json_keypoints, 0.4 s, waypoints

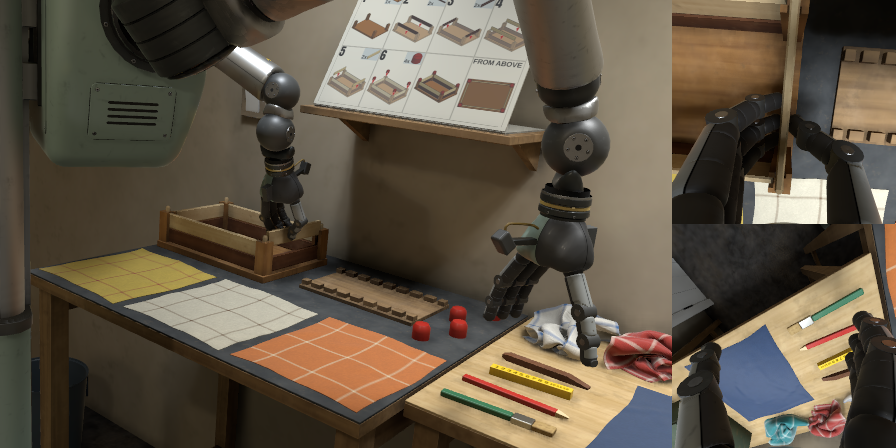R 508 -380 168, 0 0 -100, 0 100 0, 126, tips 0 -75 145, 23 74 147, 0 74 147, -23 74 147. L 493 352 97, 27 19 -94, 42 -91 -6, 2, tips 0 11 144, 23 -9 147, 0 -9 146, -23 -9 147. Base. Camera -138 -969 480, 48 85 -24, 88 -47 9
{"right": {"points": [508.2, -380.4, 287.5, 507.9, -453.4, 167.4, 507.9, -307.3, 167.6], "thumb": [0.0, -75.3, 145.1], "index": [23.0, 73.6, 146.7], "middle": [0.0, 73.6, 146.7], "ring": [-23.0, 73.6, 146.7]}, "left": {"points": [459.8, 329.5, 210.1, 497.4, 342.4, 96.4, 488.0, 362.5, 97.7], "thumb": [0.0, 11.0, 144.2], "index": [23.0, -9.0, 146.7], "middle": [0.0, -8.9, 146.5], "ring": [-23.0, -8.8, 146.6]}, "base": [0.0, 0.0, 0.000]}

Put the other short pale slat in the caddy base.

{"right": {"points": [508.0, -380.2, 287.7, 507.8, -453.2, 167.6, 507.9, -307.1, 167.8]}, "left": {"points": [459.8, 329.4, 200.2, 497.1, 343.2, 86.5, 488.6, 361.3, 87.7], "thumb": [0.0, -9.6, 133.2], "index": [23.0, 3.8, 140.9], "middle": [0.0, 3.9, 140.7], "ring": [-23.0, 4.1, 140.7]}, "base": [0.0, -0.1, 0.000]}
